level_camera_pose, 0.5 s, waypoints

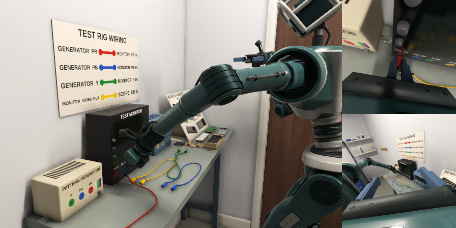R 382 -39 1289, -83 7 -56, -56 0 83, 110. L -173 377 825, -58 78 25, 40 0 92, 11. Base. Camera 427, 0 19 98, 100 -1 0
R595490572417507444444500583110 L457594456442578525540500592011 B500500500

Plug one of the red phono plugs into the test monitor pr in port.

L453594458442577525540500592000
